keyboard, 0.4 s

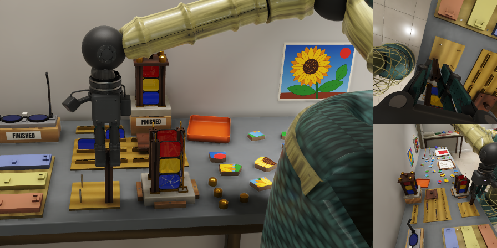R -149 504 989, 0 100 1, -14 -1 99, 24. Base. Camera 1426, 1 40 92, 100 -3 0

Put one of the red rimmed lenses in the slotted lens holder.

> r15 z2
